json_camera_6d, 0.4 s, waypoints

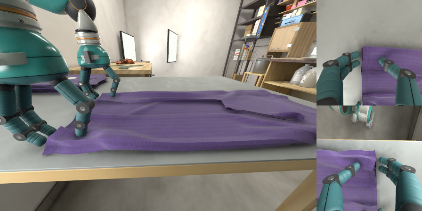R -170 45 186, 5 91 42, -99 9 -8, 43, tips 0 -31 145, 12 30 146, -12 30 146. L -193 -42 371, 4 90 43, 99 -8 8, 44, tips 0 31 145, 12 -30 146, -12 -30 147. Base. Head 15 25. Camera 142, 0 -91 -42
{"right": {"position": [-0.170, 0.045, 0.186], "rotation": [0.110, 0.413, -0.904, -0.993, 0.090, -0.079], "gripper": 0.043, "thumb": [0.000, -0.031, 0.145], "index": [0.012, 0.030, 0.146], "middle": [-0.012, 0.030, 0.146]}, "left": {"position": [-0.193, -0.042, 0.371], "rotation": [-0.109, -0.420, 0.901, 0.993, -0.080, 0.083], "gripper": 0.044, "thumb": [0.000, 0.031, 0.145], "index": [0.012, -0.030, 0.146], "middle": [-0.012, -0.030, 0.147]}, "base": [0.000, 0.000, 0.000], "head": [0.260, 0.435]}

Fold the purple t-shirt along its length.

{"right": {"position": [-0.171, 0.051, 0.189], "rotation": [0.112, 0.413, -0.904, -0.992, 0.093, -0.080], "gripper": 0.044, "thumb": [0.000, -0.031, 0.145], "index": [0.012, 0.030, 0.146], "middle": [-0.012, 0.030, 0.147]}, "left": {"position": [-0.193, -0.035, 0.373], "rotation": [-0.108, -0.420, 0.901, 0.993, -0.080, 0.082], "gripper": 0.044, "thumb": [0.000, 0.031, 0.145], "index": [0.012, -0.030, 0.146], "middle": [-0.012, -0.030, 0.147]}, "base": [0.000, 0.000, 0.000], "head": [0.260, 0.435]}
